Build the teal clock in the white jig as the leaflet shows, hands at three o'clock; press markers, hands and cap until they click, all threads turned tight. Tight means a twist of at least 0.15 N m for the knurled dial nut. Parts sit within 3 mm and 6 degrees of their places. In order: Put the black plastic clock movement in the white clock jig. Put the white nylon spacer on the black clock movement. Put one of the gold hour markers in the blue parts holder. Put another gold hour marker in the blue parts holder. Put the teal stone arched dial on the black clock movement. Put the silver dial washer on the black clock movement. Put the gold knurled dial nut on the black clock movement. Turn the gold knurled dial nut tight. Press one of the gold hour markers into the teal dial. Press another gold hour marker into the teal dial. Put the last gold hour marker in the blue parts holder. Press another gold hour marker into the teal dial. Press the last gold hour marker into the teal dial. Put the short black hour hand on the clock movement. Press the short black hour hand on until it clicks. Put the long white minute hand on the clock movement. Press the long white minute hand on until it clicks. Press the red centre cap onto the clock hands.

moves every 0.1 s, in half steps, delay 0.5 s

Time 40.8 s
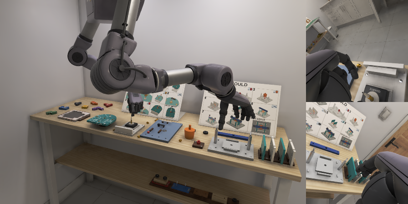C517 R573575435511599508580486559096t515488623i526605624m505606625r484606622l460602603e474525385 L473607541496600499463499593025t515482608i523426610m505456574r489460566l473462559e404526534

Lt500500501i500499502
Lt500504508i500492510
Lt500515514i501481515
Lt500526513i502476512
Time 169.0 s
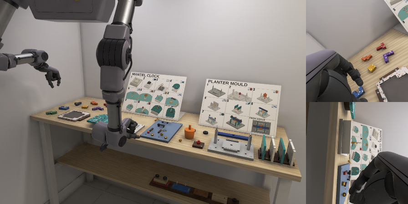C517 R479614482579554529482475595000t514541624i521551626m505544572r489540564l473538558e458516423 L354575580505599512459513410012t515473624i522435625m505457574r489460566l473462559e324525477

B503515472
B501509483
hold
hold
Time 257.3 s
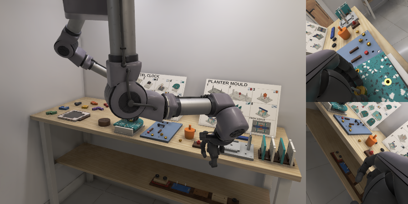C517 R552609422499600502495498600021t515522608i523571610m505543574r489540566l473538559e482539381 L472616541500600500404500529016t518468624i522437625m505437625r488457556l472460551e397514520

Li500499500m500499500
Lt499502500i500497500m500497500
Lt498507500i501493500m500493500r500501502l500501502
Lt497509500i501492500m500493500r500502506l501502505
Li500495500r500503507l501502506
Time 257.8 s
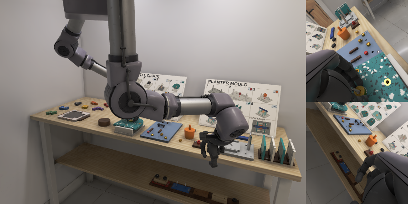C517 R552609422499600502495498600021t515522608i523571610m505543574r489540566l473538559e482539381 L472616541500600499404500529020t518470624i522435625m505436625r488457556l472460551e397514520

Lt498502500i500499500r500502506l500501505
Lr500501504l500500504
Lt500498500m500501500r500500503l500500503
Lt500495500i500504500m500505500
Li500504500
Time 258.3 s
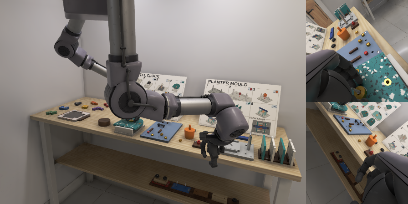C517 R552609422499600502495498600021t515522608i523571610m505543574r489540566l473538559e482539381 L472616541500600499405500530034t516477624i523428625m505429625r488459560l473462554e397514520

Li500504500m500505500
Lt500497500i500504500m500505500
Lt500497500i500504500m500505500
Lt500497500i500504500m500505500
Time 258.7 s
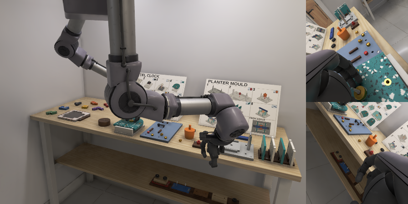C517 R552609422499600502495498600021t515522608i523571610m505543574r489540566l473538559e482539381 L472616541500600499405500530035t515478624i523428625m505429625r489460565l473462559e397514520

Lt500496500i500505500m500505500
Lt500499500i500505500m500500499
Li500501500m500501499
Lt501488497i500505498m500507497r500500499l500500499
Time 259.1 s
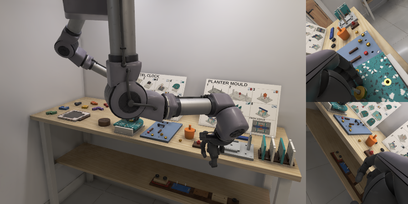C517 R552609422499600502495498600021t515522608i523571610m505543574r489540566l473538559e482539381 L472616541500600499405500530023t515473624i522434625m505436625r489460566l473462560e397514520

Lt502475492i499511496m500513495r500500497l500500497
Lt504466485i499517493m500517492
Lt504467486m500517492r500500497
Lt505467486i499517494m500518492r500500497l500500498
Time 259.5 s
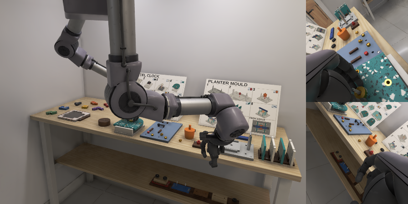C517 R552609422499600502495498600021t515522608i523571610m505543574r489540566l473538559e482539381 L472616541500600499405500530020t515472624i522437626m505438625r489460566l473462560e397514520

Ll500500498
Lr500500497l500500498
L500500500502502501500r500499497l500500498
L500500500500514500500
L500502500500528500500t506468486m500519491r500499498l500499498
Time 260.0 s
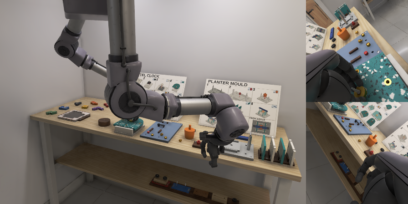C517 R552609422499600502495498600021t515522608i523571610m505543574r489540566l473538559e482539381 L472616541500600499405500530017t514469624i522438625m505438625r489460562l473462557e397514520

L499502502500544500500
L499502502500558500500i499518493m500518491r500499498l500499498
L498500499499554502500
L498500499499540502500
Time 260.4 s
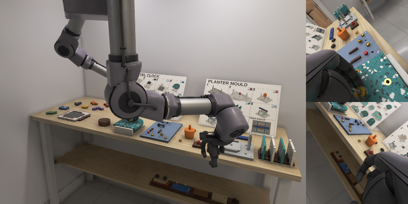C517 R552609422499600502495498600021t515522608i523571610m505543574r489540566l473538559e482539381 L472616541500600500406500534016t514469624i522438625m505438626r488459558l473462554e397514521

L498500499499522502500t498469486r500499499l500499499
hold
L497502498
Lt496470487
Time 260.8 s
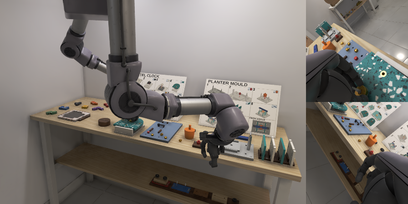C517 R552609422499600502495498600021t515522608i523571610m505543574r489540566l473538559e482539381 L472616542501600500424500565015t520469624i522437625m505440626r488458556l473461552e404516525

Lt498476491i499516495m500514493
Lt498491497i500506498m500505497
Lt500501500i500500499m500499500
Li500499500
Lt500501500m500499500
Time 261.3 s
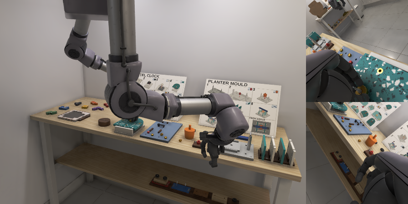C517 R552609423499600502495498600021t515522608i523571610m505543574r489540566l473538559e482539381 L472616542500600500431500572015t520468623i522436626m505439626r488457555l472460551e406517525

Li500499500m500499500
Lt500502500i500498500m500498500
Lt499507500i501494499m500492499r500501503l500501502
Lt496510501i501493500m500488500r500501505l500501504
Lt496507501i500495500m500488499r500501505l500501504
Lt496502500i500498500m500495500r500501505l500501505
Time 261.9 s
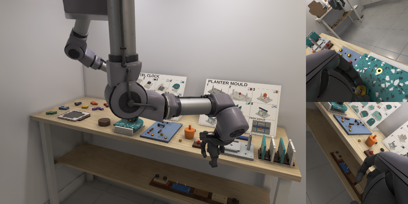C517 R552609422499600502495498600021t515522608i523571610m505543574r489540566l473538559e482539381 L472616542500600500431500572019t521470623i522434626m505437626r488457555l472460551e406517525

Lt497500500m500499500r500501505l500501504
Lm500503500r500501505l500501504
Lt499497500i500501500m500501500r500501503
Lt500492499i500503500m500502500r500501500l500500499
Lt501488498i500505499m500503499r500500497l500500497
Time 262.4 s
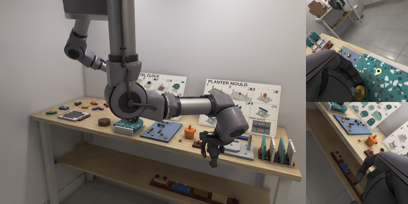C517 R552609422499600502495498600021t515522608i523571610m505543574r489540566l473538559e482539381 L472616541500600500431500572037t517479624i523428625m505425625r488458560l473461555e406517525

Lt500502500i500499500m500501500r500500501l500500501
L500498500
L501484498t500509501i500497501
L500470500t500504501
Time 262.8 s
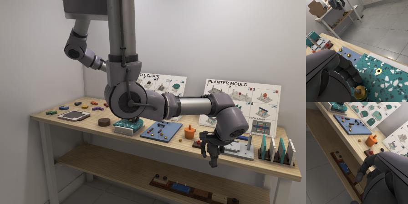C517 R552609422499600502495498600021t515522608i523571610m505543574r489540566l473538559e482539381 L472616541500600500431500572035t515477624i523428625m505427625r489460566l473462559e406517525

L499460502
L499458502
L500474500t500499500
hold
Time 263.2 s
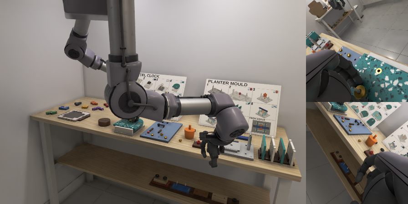C517 R552609422499600502495498600021t515522608i523571610m505543574r489540566l473538559e482539381 L472615541500600500431500572033t515476624i523429625m505428625r489460566l473462559e405516526

hold
hold
hold
Lt500503501i501496501m500503499
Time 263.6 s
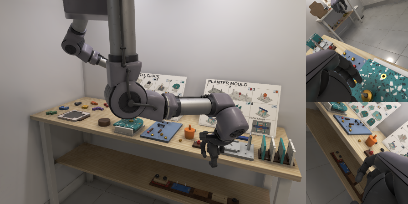C517 R552609422499600502495498600021t515522608i523571610m505543574r489540566l473538559e482539381 L472607542500600500431500572036t515479625i523428626m505428625r489460566l473462560e401510530

Lt499513501i501486502m500516489
Lt500524500i502478501m500526471
Lt500528498i502473498m500524460
Lt501523497i502480497m500512463
Lt500513498m500503482
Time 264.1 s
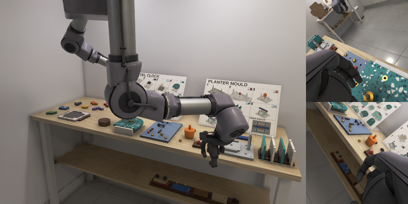C517 R552609422499600502495498600021t515522608i523571610m505543574r489540566l473538559e482539381 L472607541500600500431500572036t515479625i523428626m505429625r489460566l473462560e401510530

Lm500502493
Lm500500496
L500500500500502500500t500499500i499504501
L504498498t500496501i499508501
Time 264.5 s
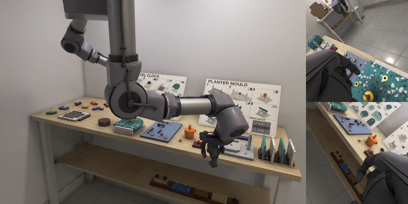C517 R552609422499600502495498600021t515522608i523571610m505543574r489540566l473538559e482539381 L472607541500600500431500572064t515507624i525399626m505457584r489460566l473462560e401510530

L509498493500504500500t500492501i499511501
L512498488499506502500t500490501i499511500
L514498488501508503500t500489501i499510496
L518498485501510503500t500490497i499510491
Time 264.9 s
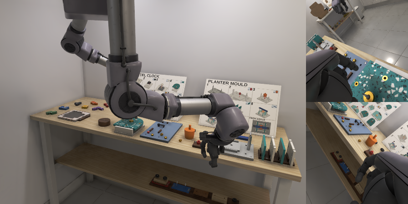C517 R552609422499600502495498600021t515522608i523571610m505543574r489540566l473538559e482539381 L472607542500600500431500573071t515512623i526396625m505457575r489460566l473462560e401510531

L520500482501512503500t500489492i499510487
L522502478500512504500t500489487i499509488
L528502477498514503500t500489486i499509492
L529508475498516503500t500490491i499510497
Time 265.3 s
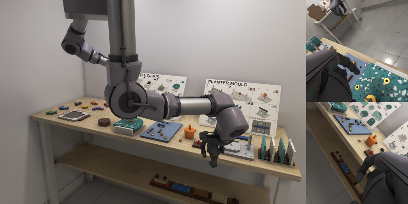C517 R552609422499600502495498600021t515522608i523571610m505543574r489540566l473538559e482539381 L474606539499600500434500575053t515501624i524411625m505457575r489460566l473462560e402512529

L529514475500516504500t500490496i499510499
L530520474500516504500t500492499i499505500
L529520475500516504500t500495500i500504500
L530520474500516504500
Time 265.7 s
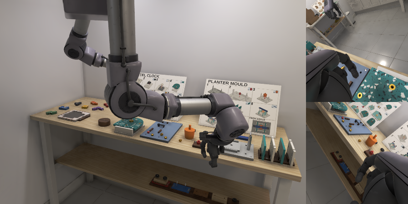C517 R552609422499600502495498600021t515522608i523571610m505543574r489540566l473538559e482539381 L480607534496600499443499582029t515485611i523425610m505457575r489460566l473462560e407518524

L530520474500516504500t500499500i500501500
L530522474500516504500t500499500
L530520474500516504500t500498500
L530520474500516504500t500500499i500502499m500500499l500500499
